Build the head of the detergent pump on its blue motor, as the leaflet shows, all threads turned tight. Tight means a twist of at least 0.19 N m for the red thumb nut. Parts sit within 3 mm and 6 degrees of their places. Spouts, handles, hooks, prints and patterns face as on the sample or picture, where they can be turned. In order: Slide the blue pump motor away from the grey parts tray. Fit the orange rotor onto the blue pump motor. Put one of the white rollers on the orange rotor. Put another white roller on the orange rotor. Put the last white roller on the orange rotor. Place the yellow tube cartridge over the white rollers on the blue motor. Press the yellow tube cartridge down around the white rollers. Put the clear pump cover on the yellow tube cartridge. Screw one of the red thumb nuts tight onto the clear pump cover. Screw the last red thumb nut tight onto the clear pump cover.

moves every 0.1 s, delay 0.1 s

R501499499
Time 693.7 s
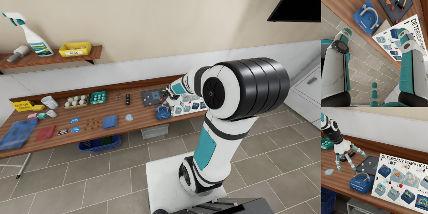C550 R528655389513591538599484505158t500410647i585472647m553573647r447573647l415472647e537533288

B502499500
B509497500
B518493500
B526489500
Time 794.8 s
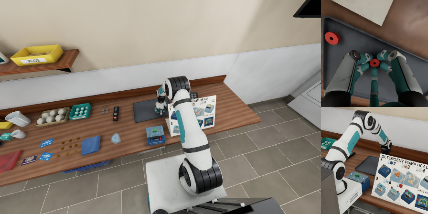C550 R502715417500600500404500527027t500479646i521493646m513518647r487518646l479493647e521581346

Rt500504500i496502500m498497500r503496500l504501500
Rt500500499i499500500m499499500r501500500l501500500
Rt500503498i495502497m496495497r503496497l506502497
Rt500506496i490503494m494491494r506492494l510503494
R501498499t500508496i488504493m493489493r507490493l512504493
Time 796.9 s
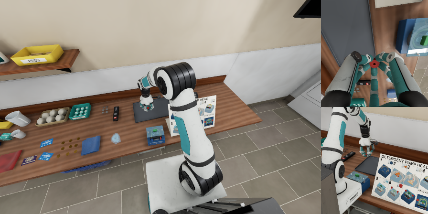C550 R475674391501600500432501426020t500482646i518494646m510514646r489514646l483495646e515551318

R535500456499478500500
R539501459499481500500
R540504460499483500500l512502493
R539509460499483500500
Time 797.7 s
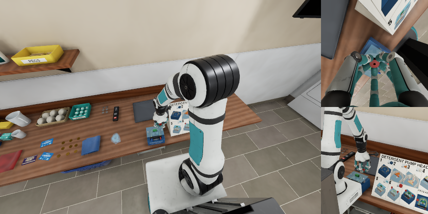C550 R502681358500600501488501401020t500482646i518494646m510514646r489514646l483494646e527538301

R503511498
hold
hold
hold
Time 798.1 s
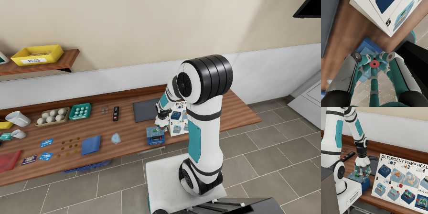C550 R504687355500600500493500400020t500482646i518494646m510514646r489514646l483494646e526539304

R500503499
R500506499
R500506499
R501505499501500500500
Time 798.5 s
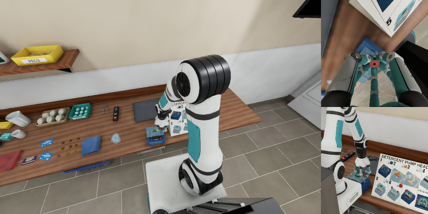C550 R504688355500600500493500400020t500482646i518494646m510514646r489514646l483494646e526540305

R501504499
R501504499
hold
hold
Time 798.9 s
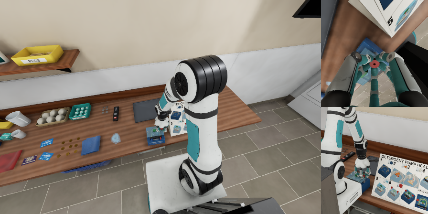C550 R504690355500600501493501400020t500482646i518494646m510514646r489514646l483494646e525541307

hold
R500502500
hold
hold
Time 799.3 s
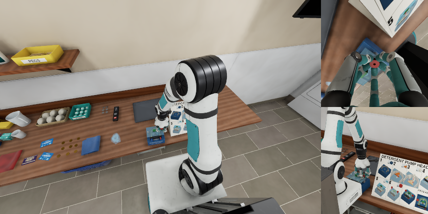C550 R503690356500600500493501400020t500482646i518494646m510514646r489514645l483494646e525541307

R500502499
R501502498
hold
R502502499
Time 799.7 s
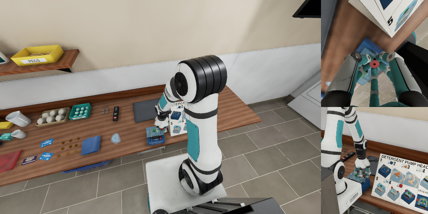C550 R503690355500600501493501400020t500482646i518494646m510514646r489514645l483494646e525541306

hold
R502502500
R501500501
R500499501500500500500
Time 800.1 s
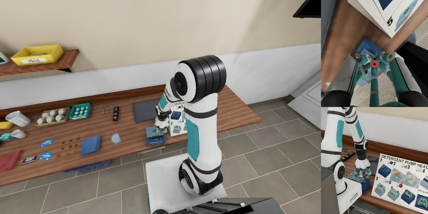C550 R504691355500600500493500400020t500482646i518494646m510514646r489514646l483495646e525541307

R500499500i489503494l511502495
hold
hold
R500499500500513500500
R500499500500527500500
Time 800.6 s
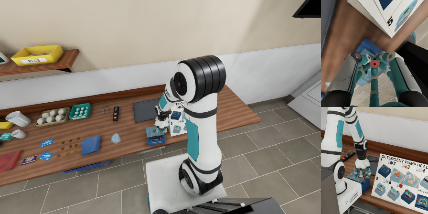C550 R504691355500600500493500400020t500482646i518494646m511514646r490514645l483495646e525541307

R500499500500539500500
R500499500501548501500
R500499499501552501500
R500499499500553500500
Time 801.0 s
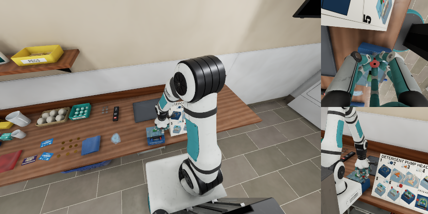C550 R504691355500600500443500418020t500482646i518493646m511514646r490514645l483495646e525541307

R500499500500553500500
R500499499500553500500
R500499499500552501500
R500499499500552501500i489506494m492493494r505493496
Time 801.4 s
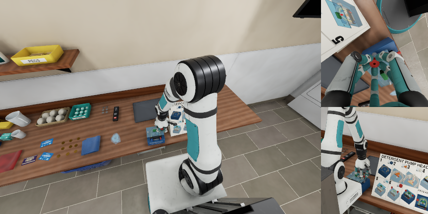C550 R504691355500600500402500482020t500481646i518493646m511513646r490514645l483495646e525541307

R500499499500553500500
R500499499500553500500
R500499499500553500500
R500499499501553500500
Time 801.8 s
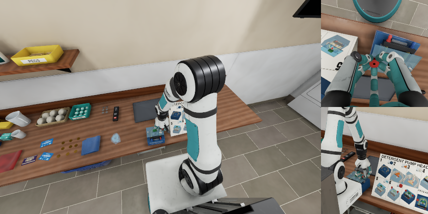C550 R504691355500600500417500556020t500481646i518494646m510514646r489514646l483494646e525541307

R500499499501552501500i490504494m493492495r507494495l512502493
R500498499500552501500
R500498499500553501500
R500499499500553500500
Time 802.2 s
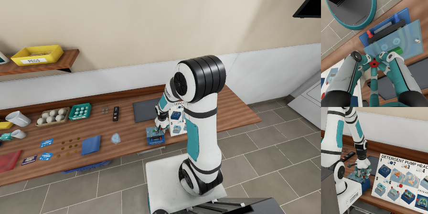C550 R504691355500600500479500598020t500482646i517494645m510514646r489514646l482494646e525541307

R500498499500553500500
R500498499501553501500
R500498499501552501500
R500498499500552500500
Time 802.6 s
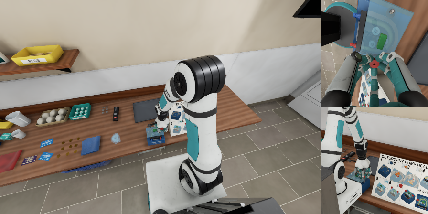C550 R504691355500600500554500584020t500482646i517494645m510515646r489515646l483495646e525541307

R500498500500553500500
R500498499501553501500
R500498499501553501500i490502495m494490494r508492495
R500498500500553500500
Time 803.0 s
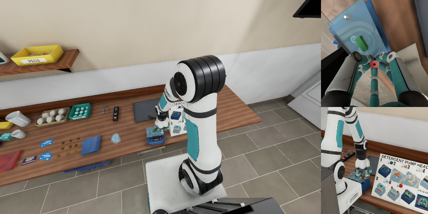C550 R504691355500600500598500522020t500483645i518495645m510515646r489515646l483495646e525541307

R500498500500552500500
R500498500501552501500i490503495r506492495l511501495
R500498500501547501500t500503499i495502498m496496498r503496498l505500498
R500498500500539500500t500499500i499500500m499500500r499500500l499500500
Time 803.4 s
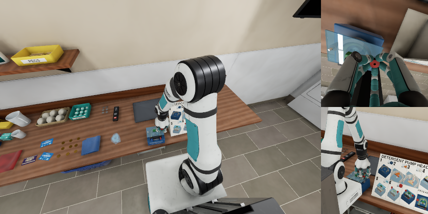C550 R504691355500600500585500448020t500483645i518494646m511514646r490515646l483495646e525541307

R500498500500526500500i500500499m500501500
Ri500500499r499501500
R500498499500495500500t500499499i501500499m500500499l499499499
R500498499500480500500t500498500i501500500m500501499r499501500l499499500
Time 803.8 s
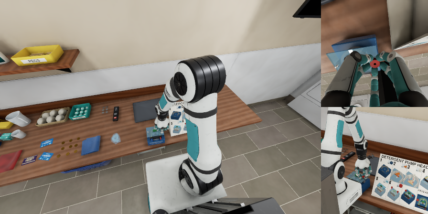C550 R504691355500600500559500419023t500481646i519493646m512516647r489516646l481495646e525541307

R501499499500466500500t500496500i503499500m501503499r498503500l497498500
R501499499500455500500
R501499499500450500500i501499500
R502499499500449500500m501500500
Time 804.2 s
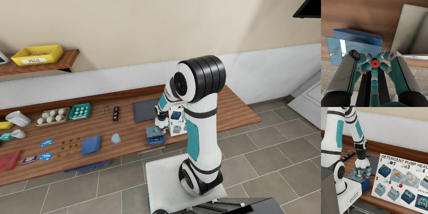C550 R504691355501600500589500454029t500478645i522493646m513519646r487519646l479494646e525541307

R502499499500448500500m501500500l499500500
R501499500500448500500t500499501i501500501m501501501l498500501
R501500500500448500500t500498501m501501500r499501500l498499501
R502500499499448500500
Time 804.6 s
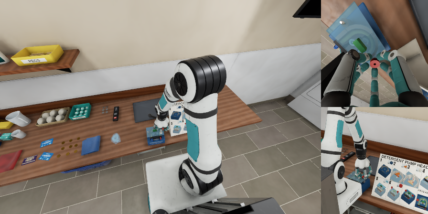C550 R504690355501600501596499529031t500477646i522492646m514519646r486519646l478493646e525541307

R502499499499448500500i501500500
R501499499500448500500
R501499499500448500500
R501499499500448500500
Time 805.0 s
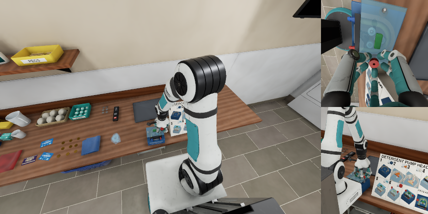C550 R504691355500600500548500588034t500475646i523492647m515520646r486520646l477492647e525541307

R501499500500448500500
R501499499500448500500
R502499499500449500500
R502499499500449500500
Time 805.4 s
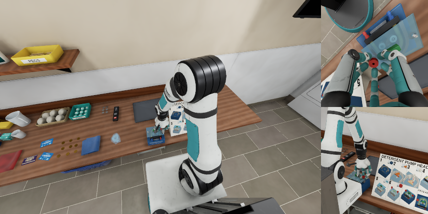C550 R504691355500600500472500596034t500475646i524492647m515520646r486520646l477492647e525541307

R501499499500448500500
R501499499500448500500
R501499499500448500500
R501499499500448499500
